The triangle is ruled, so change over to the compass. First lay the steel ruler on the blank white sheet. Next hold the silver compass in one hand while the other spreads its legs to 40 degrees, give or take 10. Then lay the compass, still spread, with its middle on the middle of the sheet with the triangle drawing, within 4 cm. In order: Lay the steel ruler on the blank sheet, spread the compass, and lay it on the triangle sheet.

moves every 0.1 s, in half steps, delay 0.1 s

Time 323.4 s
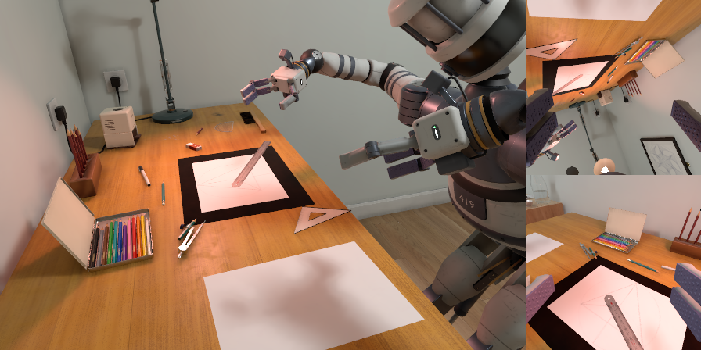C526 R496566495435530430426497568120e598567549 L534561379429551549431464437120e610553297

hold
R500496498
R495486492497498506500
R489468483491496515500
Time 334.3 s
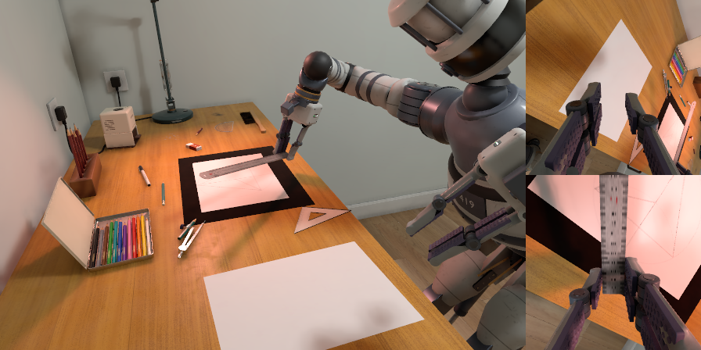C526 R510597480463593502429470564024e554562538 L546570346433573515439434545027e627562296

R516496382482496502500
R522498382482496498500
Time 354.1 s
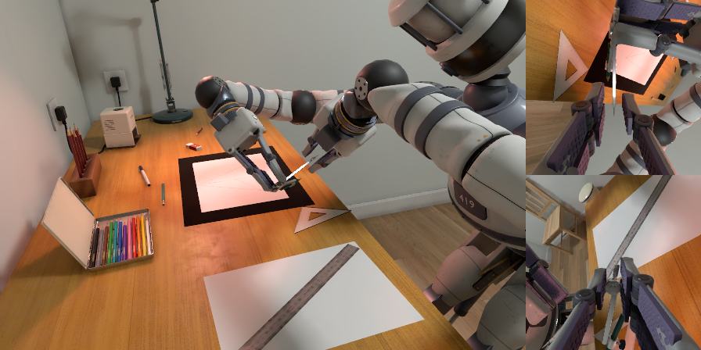C526 R500581412550558436424565498015e521569489 L522569413471569566441433544020e568549318

L513466469
L507482483
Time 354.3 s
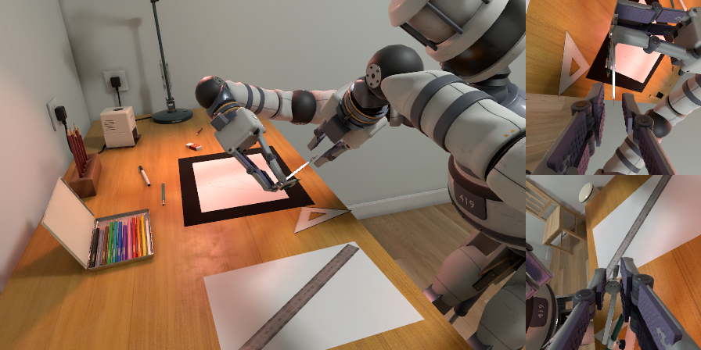C526 R500581412550558436424565498015e521569489 L523565410471569566441433545020e571548316

L501494494
hold
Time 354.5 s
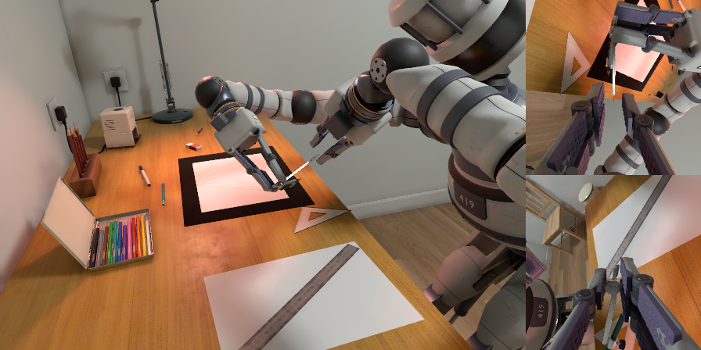C526 R500581412550558436424565498015e521569489 L523564409471569566441433545020e571548316

hold
R492504519505500508500
R481510540511502513500
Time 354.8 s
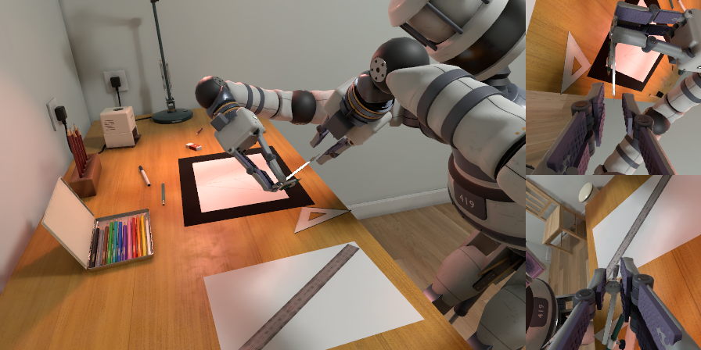C526 R500581412550558436424564499015e521569489 L523564409471569566441433545020e571548316

R472516567520504520500
R463522583526504526500
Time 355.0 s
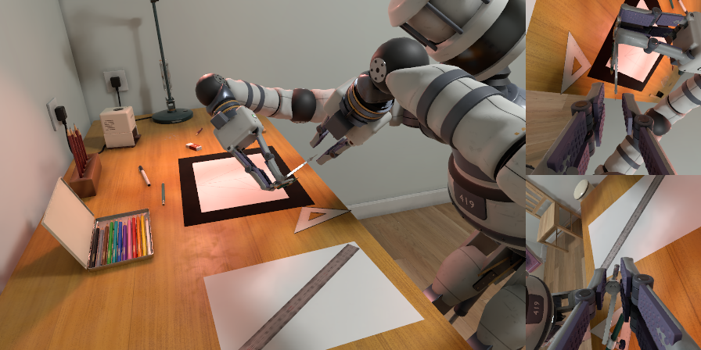C526 R498582416546563438420560502015e522567492 L523564409471569566441433545020e571548316

R460522594529504530500
R458524598531504532500
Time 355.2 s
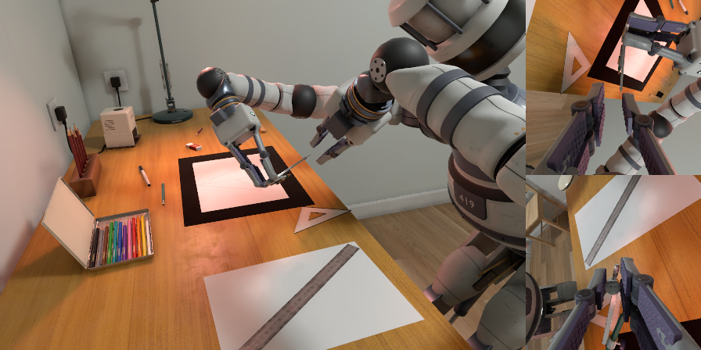C526 R494584425539573443415552508015e523565497 L523564409471569566441433545020e571548316

R458522598531506532500
R458522598531506532500
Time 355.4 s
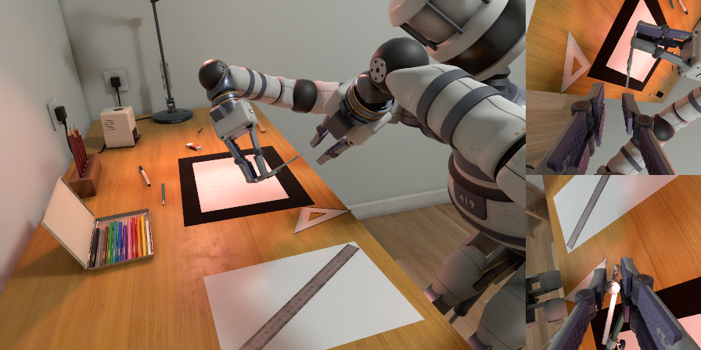C526 R490586435530582450410541514015e525563501 L523564409471569566441433545020e571548316

R458522596531506530500
R456522598531506530500
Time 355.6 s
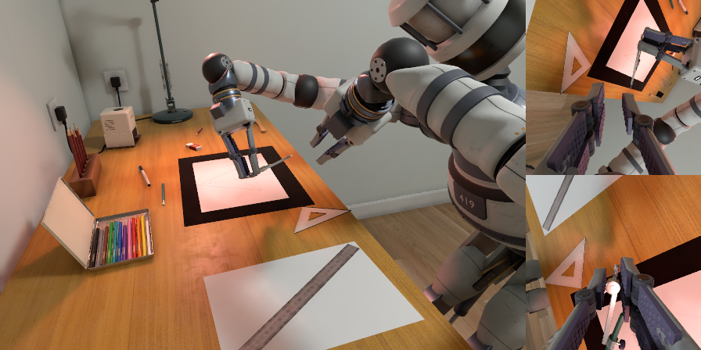C526 R486589444520589458407530520015e526561506 L523564409471569566441433545020e571548316

R456522598531506530500
R456524598531504532500e521500538
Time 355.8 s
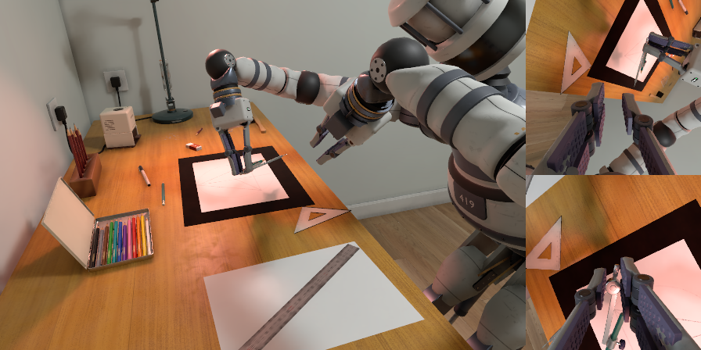C526 R482591454510594467405519524015e528560509 L523564409471569566441433545020e571548316

R456530596531504532500e521508538 Le498504500
R459542586529504530500
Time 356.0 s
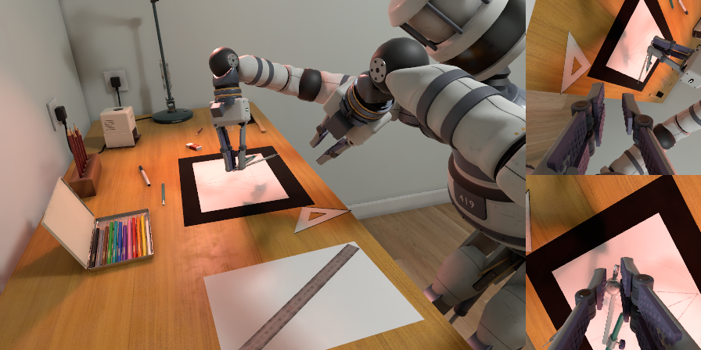C526 R477593463500597476404506527015e530561513 L523565409471569566441433545020e571549316

R467554555520504520500
R480570522511502509500
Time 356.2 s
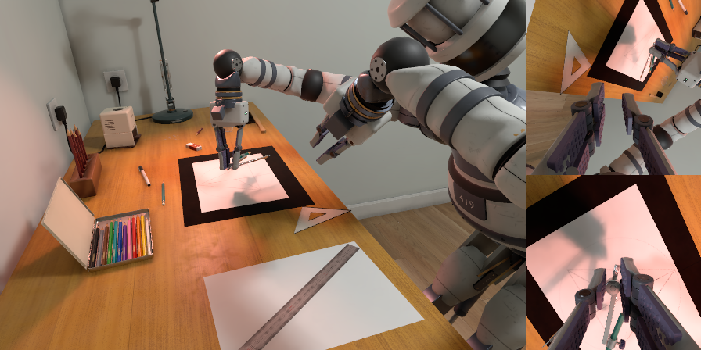C526 R473597471490598485404495528015e532563516 L523564409471569566441433545020e571549316

R488558501
R494538497
